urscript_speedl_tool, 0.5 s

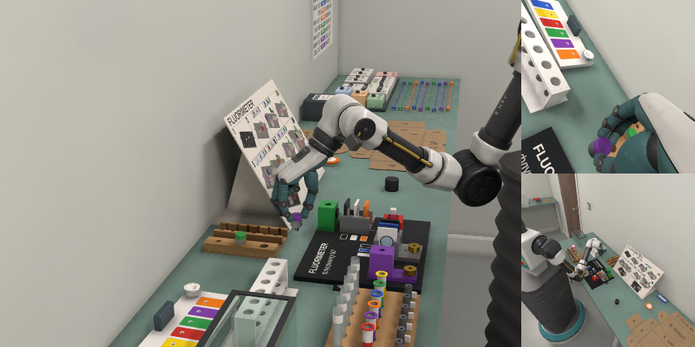R 59 565 1333, 0 100 1, -97 0 -25, 16, tips 15 32 124, 24 64 125, 6 62 125, -10 43 56, -22 42 51. Base. Camera 670, -1 34 94, 100 3 0

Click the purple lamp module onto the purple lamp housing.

speedl(in_tool([0.086, -0.095, -0.013, 0.00, 0.00, -0.73]), a=5)
rq_move(252)
set_thumb([0.000, 0.000, 0.000])
set_index([0.000, 0.000, 0.000])
set_middle([0.000, 0.000, 0.000])
set_ring([0.000, 0.000, 0.000])
set_little([0.000, 0.000, 0.000])
set_base([0.000, 0.000, 0.000])
